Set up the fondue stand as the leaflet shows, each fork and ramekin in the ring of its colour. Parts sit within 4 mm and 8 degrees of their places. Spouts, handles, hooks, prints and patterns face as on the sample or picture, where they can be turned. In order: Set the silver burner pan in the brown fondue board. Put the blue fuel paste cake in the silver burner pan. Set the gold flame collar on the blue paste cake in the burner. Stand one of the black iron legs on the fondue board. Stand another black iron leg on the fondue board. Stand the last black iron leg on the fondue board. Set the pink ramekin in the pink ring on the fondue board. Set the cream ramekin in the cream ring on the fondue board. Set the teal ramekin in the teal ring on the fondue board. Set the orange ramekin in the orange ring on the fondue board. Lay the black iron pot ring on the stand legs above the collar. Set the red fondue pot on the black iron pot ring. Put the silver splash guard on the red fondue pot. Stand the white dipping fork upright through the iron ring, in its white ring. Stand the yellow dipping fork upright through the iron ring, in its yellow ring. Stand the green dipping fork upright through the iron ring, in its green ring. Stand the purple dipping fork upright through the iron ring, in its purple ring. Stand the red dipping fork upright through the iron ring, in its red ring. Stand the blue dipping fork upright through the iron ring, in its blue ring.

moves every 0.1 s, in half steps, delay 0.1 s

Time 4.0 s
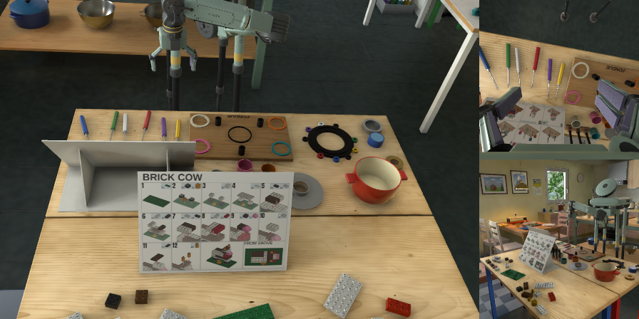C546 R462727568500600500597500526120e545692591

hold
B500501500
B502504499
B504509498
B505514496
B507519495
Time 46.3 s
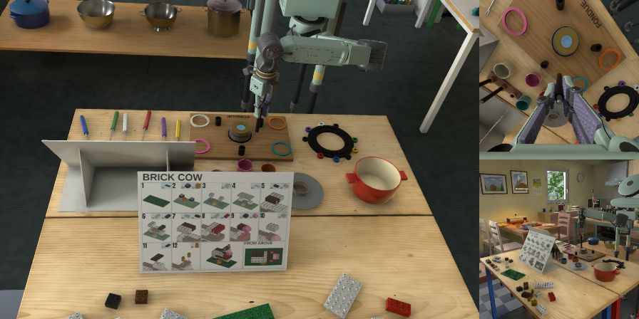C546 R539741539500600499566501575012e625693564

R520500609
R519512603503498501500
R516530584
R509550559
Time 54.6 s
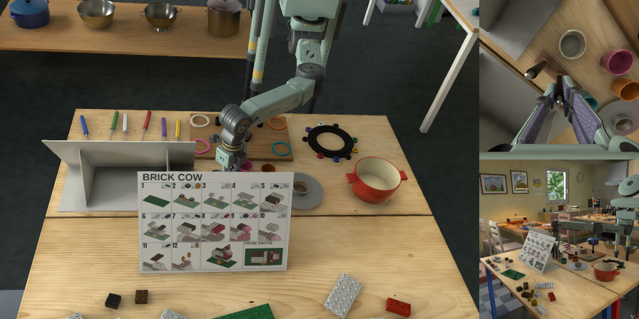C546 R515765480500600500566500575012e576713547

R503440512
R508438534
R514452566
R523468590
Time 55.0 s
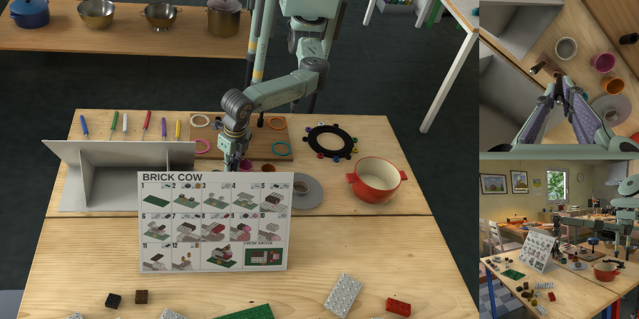C546 R516754485500600499566501575012e578707548

R525480600
R524484603
R524486605
R524486603
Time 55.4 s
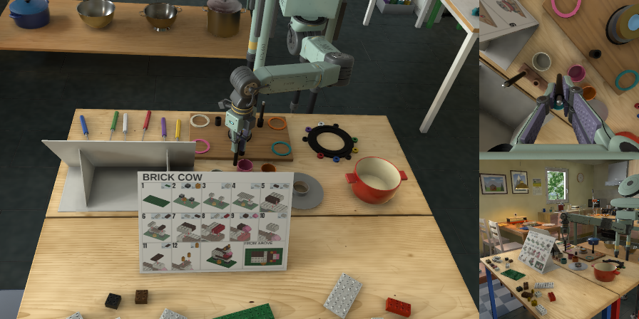C546 R522749507500600499566501575012e600701551

R523486601e558476524
R521494591
R517508577
R512524554
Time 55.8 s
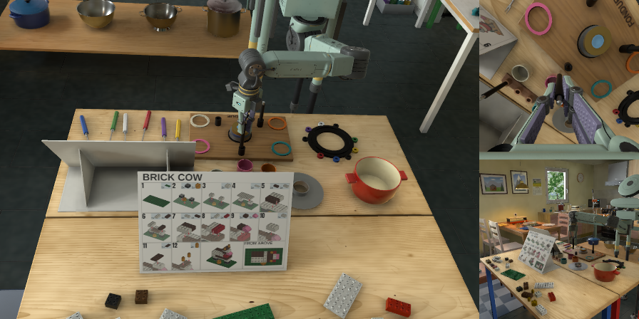C546 R526748524500600499566501575012e609698555

R505534528
R501530508
R501518502
hold
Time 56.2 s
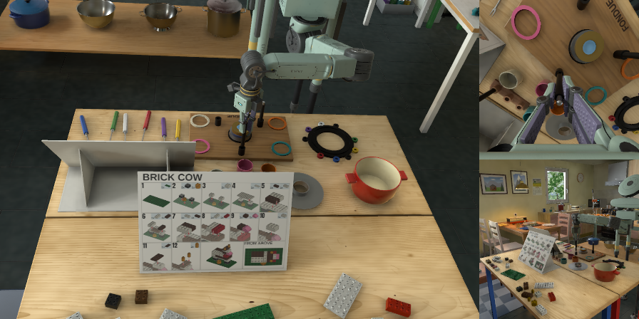C546 R527754529500600500566500575012e613699556

hold
hold
R500504500
R500512500
R500518500501500502500
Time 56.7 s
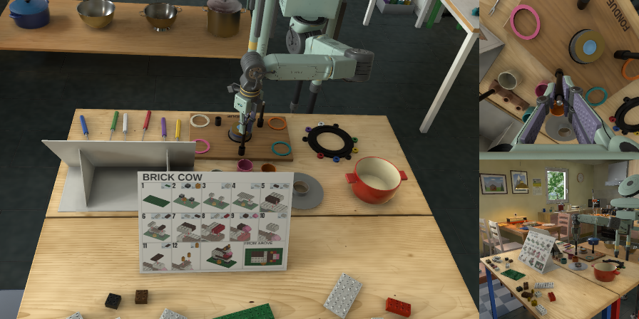C546 R527755530500600500566500575012e613700556

R500518500
R500518500
R500518500
R498518501
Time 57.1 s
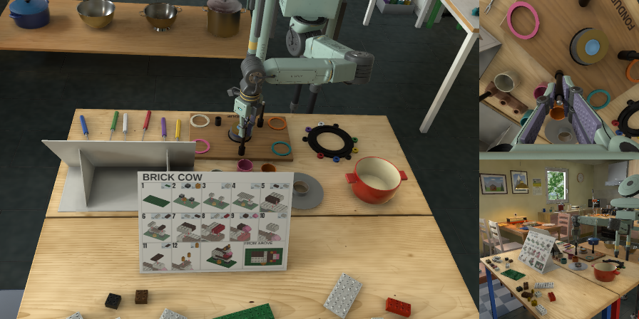C546 R527759529499600500566501575012e614702555

R498518501
R500516500
R500516500
R500510500
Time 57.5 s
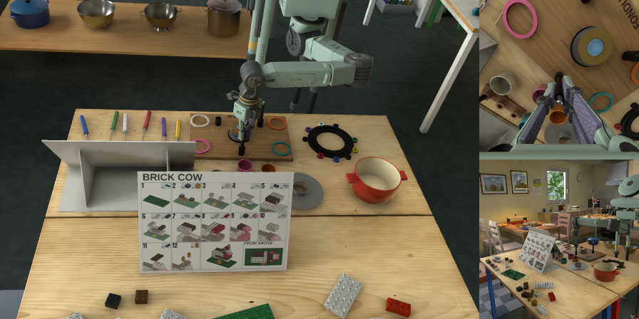C546 R527762530499600500566501575012e614704555

hold
hold
R500500500500500500520
hold
hold
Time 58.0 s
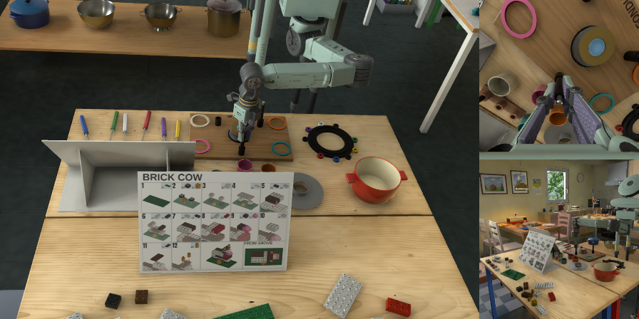C546 R527763530499600500566501575012e614704554

hold
hold
hold
R500496500
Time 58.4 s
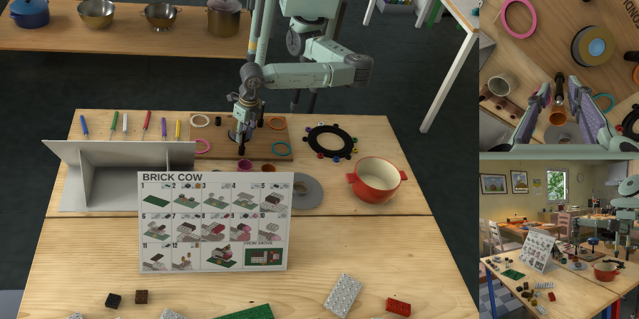C546 R527763530499600500566501575032e614704554

R500478500
R500454500
R502434499498498501500
R499422498500492504500
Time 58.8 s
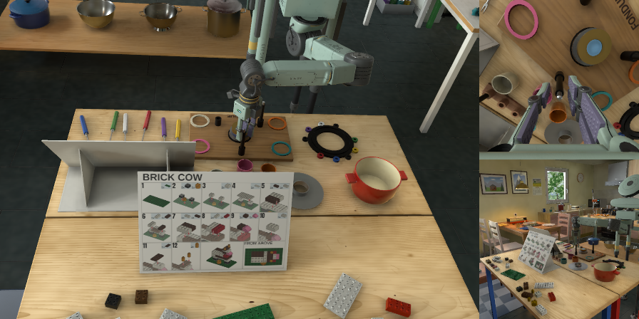C546 R527759530499600500566501575032e614702555

R494416485499482509500
R483416466502474514500
R469438437502468516500
R459470413503466518500
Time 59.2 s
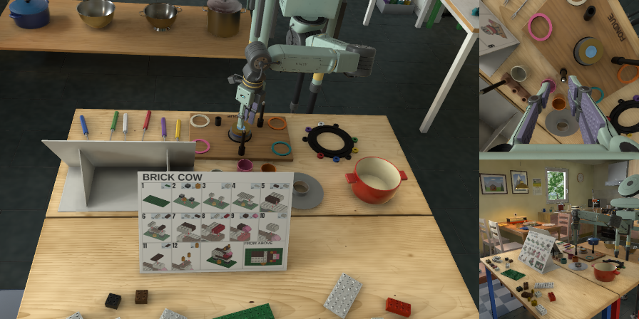C546 R525742526493600499557505582032e613696557

R453494398503466518500
R452502395504466520500
R450504397504468520500
R450506397504466520500
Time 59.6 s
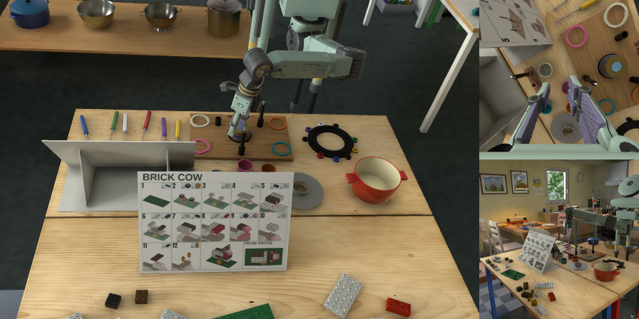C546 R516738507480598500535507594032e604698553

R450508395506466519500
R452516396506466519500
R461540417508470518500
R473564442507472517500
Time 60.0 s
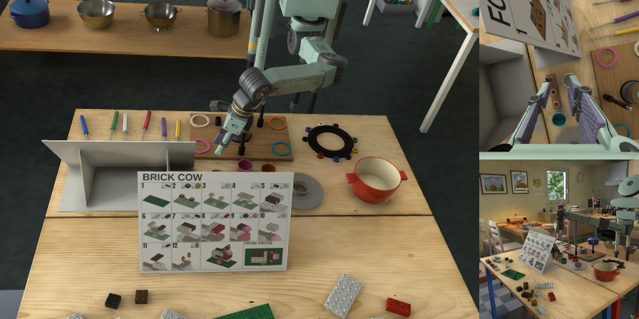C546 R506739486467594499511505599032e588703549

R484572468505478513500
R492564486505482511500
R498538496
hold
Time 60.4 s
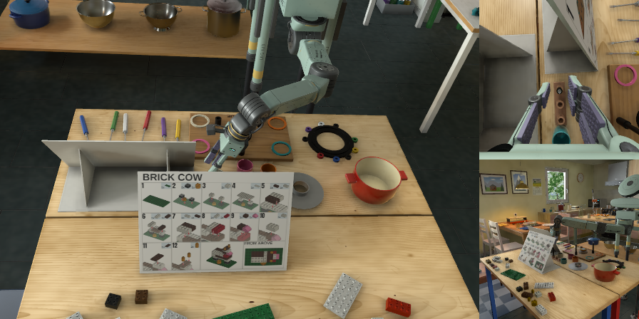C546 R502751479458591498495500600032e586712547

R500502500
hold
hold
hold
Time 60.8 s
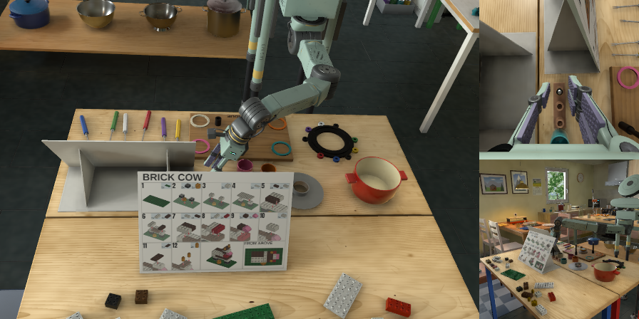C546 R502753478458591497493500600032e587713547

R500516500
R501530502
R501540502
R501540502
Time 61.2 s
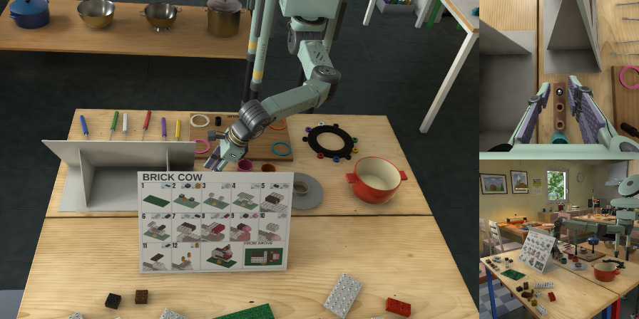C546 R502756478458591497493500600032e588715547

R498542501
R500542500
R500534500
R500526500
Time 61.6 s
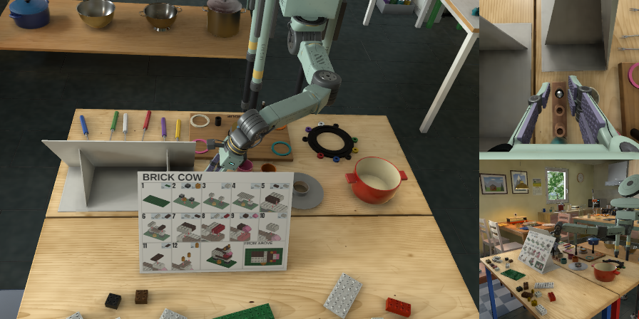C546 R502765479458591497493500600032e589719546

R500514500
hold
hold
hold
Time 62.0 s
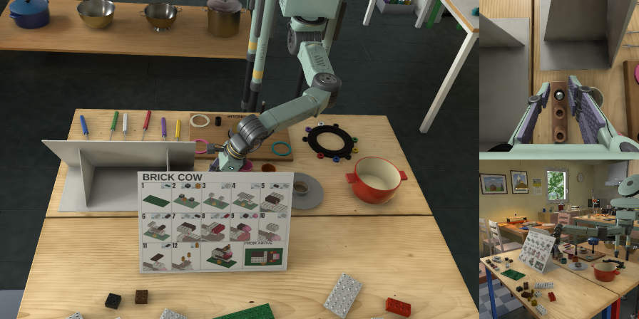C546 R502768479458591497493500600032e590721546

R500500500498500501468
hold
hold
hold
hold
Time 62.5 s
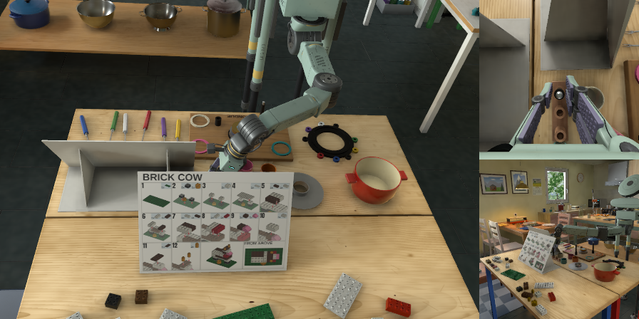C546 R502768479457590497493501600019e591721546

hold
hold
hold
R500490500
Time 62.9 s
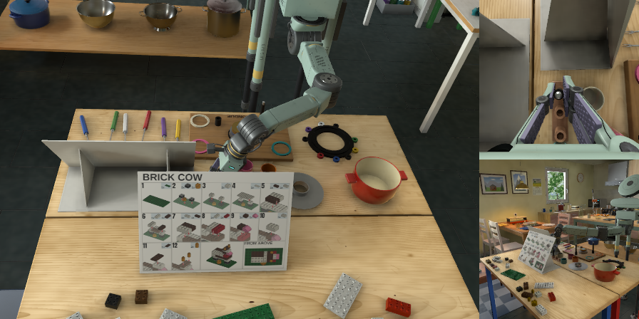C546 R502768479457590497493501600013e591721546

R500474500
R501452502
R500432504
R500424522
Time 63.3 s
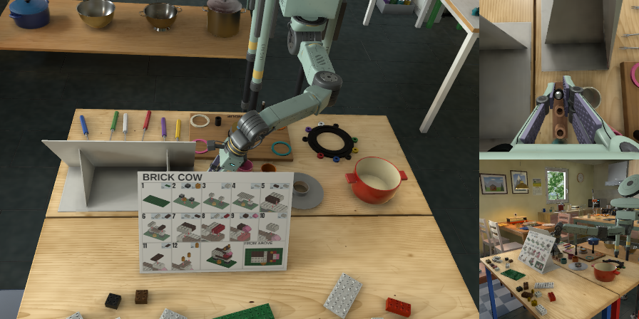C546 R502764479457590497493501600013e590718546

R500424548
R502438573
R502460592502500499500
R501482601
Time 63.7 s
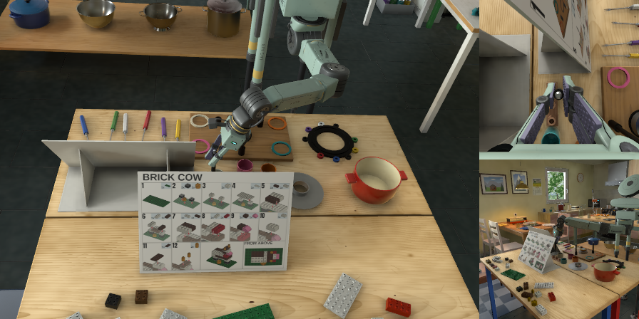C546 R503749488457590496493501600013e596710548

R502490608
R502490610
R502492610
R502492608
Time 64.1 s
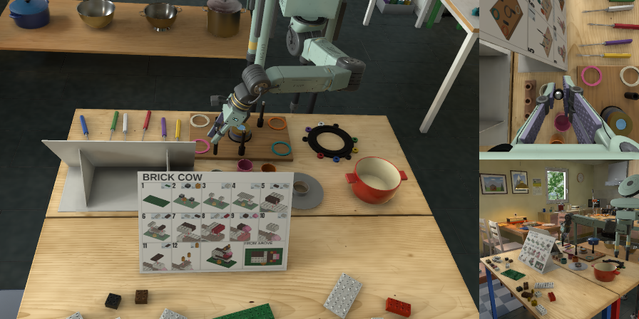C546 R503745512458591496493501600013e611705553

R500492608
R500492608
R501492610
R502492608
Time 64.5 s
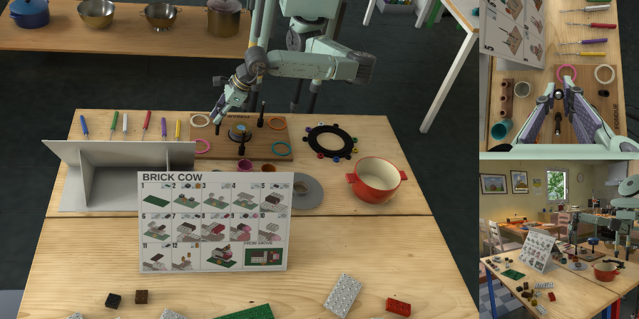C546 R503744532458590496493501600013e616701556

R501492606
R502500603
R500512600e506498504
R501532584e501524491
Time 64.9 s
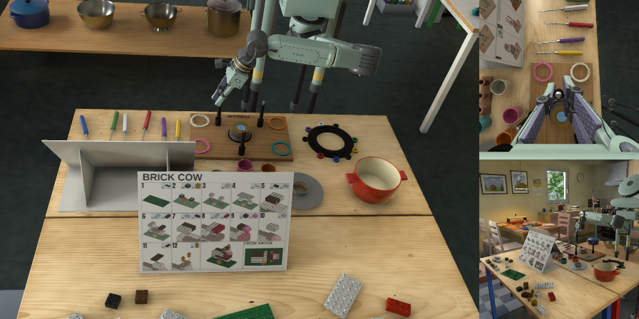C546 R504743553458591496493501600013e620696560

R500550556e498532486
R500558530e498524490
R499550513
R500536504
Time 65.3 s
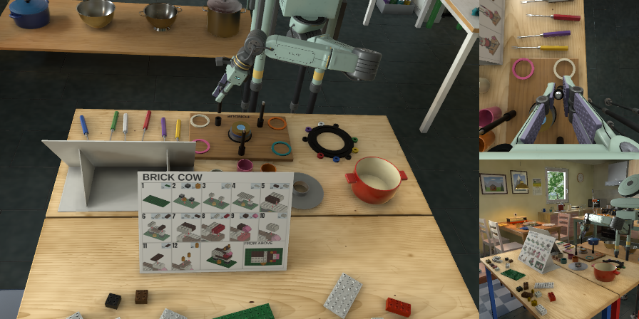C546 R504752566458590497493500600013e619700558

hold
hold
hold
hold
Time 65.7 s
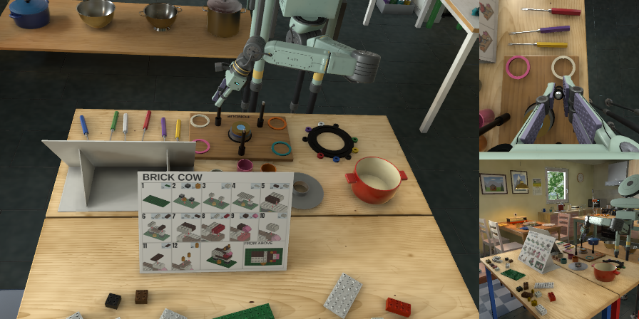C546 R504757567458591497493500600013e619702557

R500506500498500501500
R501512502496500502500
R501518502
R500518500
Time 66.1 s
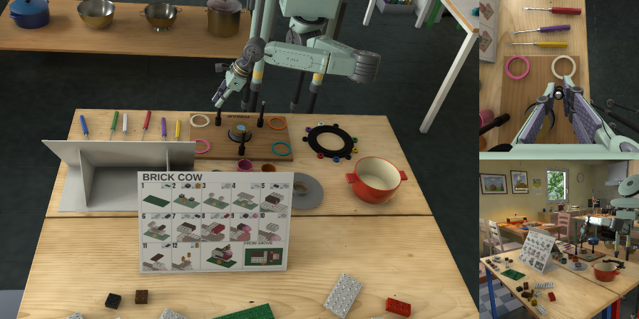C546 R504759567457590495493502600013e620702557

R500518500
R500518500
R502518499
R500518500
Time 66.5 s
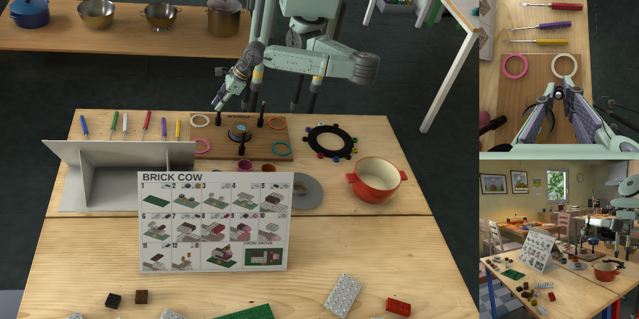C546 R504762567457590496493502600013e620703557

R500516500
R500516500
R500510500
hold
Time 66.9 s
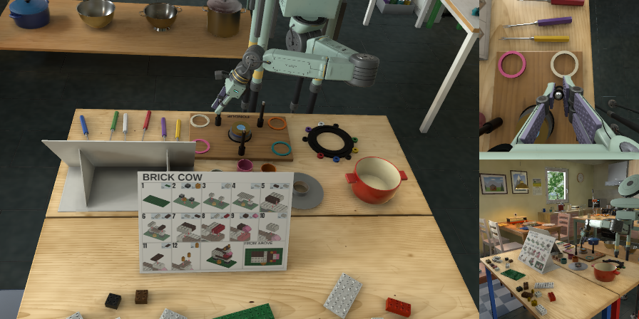C546 R504766567457590496493502600013e619705557

hold
R500500500500500500540
R500500500500500500540
R500500500500500500540
R502500499500500500540
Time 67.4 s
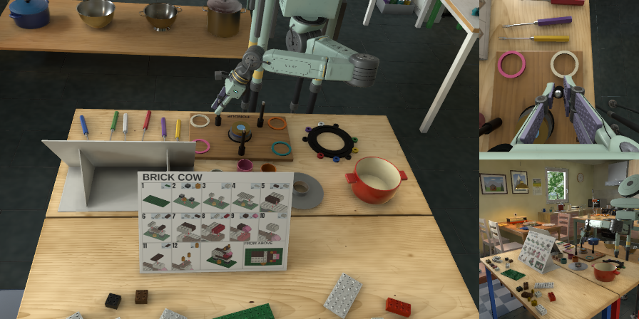C546 R504766567457590495493502600023e619705556

R502500499500500500540
R500500500500500500538
hold
hold
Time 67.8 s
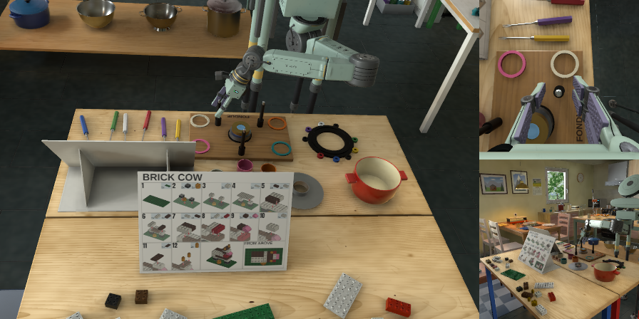C546 R504766567457590496493502600053e619705557

hold
hold
R502498499
R509482501
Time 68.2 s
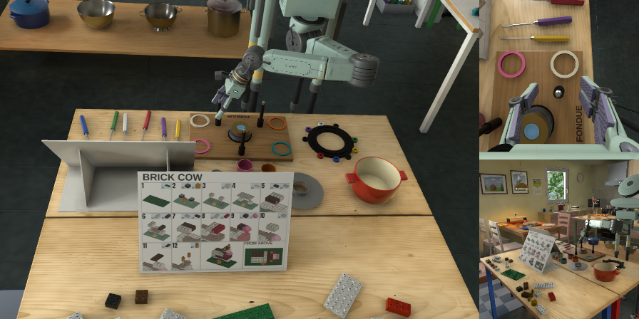C546 R504766567457590495493502600073e619705557

R518462501
R525444503498502501500
R529434501497506497500
R529428492496514491500
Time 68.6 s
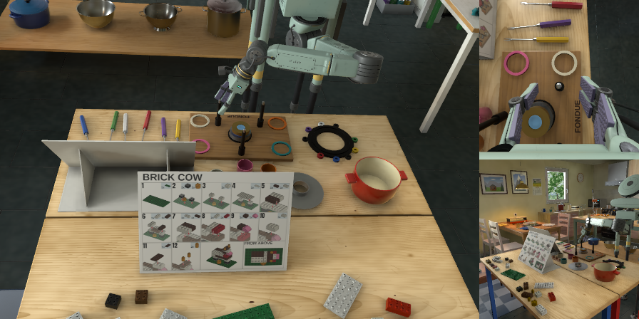C546 R507759567457590495494502600073e623703559

R528426478494522485500
R527446452492526482500
R531472424492530480500
R532494406492532480500
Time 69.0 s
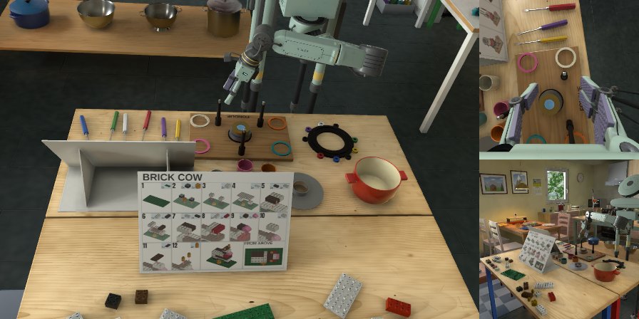C546 R513745563464593496507507600073e625698562

R532508404492532482500
R531514403492532480500
R530516401493532479500
R528516401494530481500
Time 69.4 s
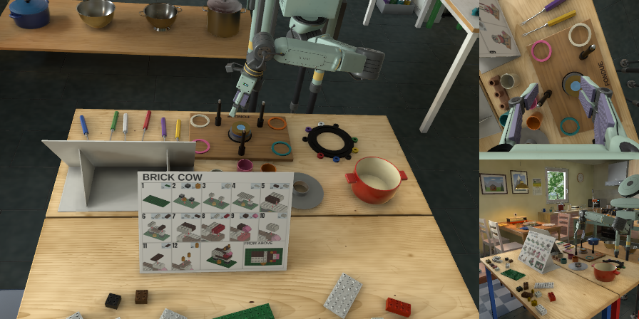C546 R520745543477597498531509595073e622700559

R532516400496530480500
R531518403496532480500
R529526408497532482500
R523544425498528484500
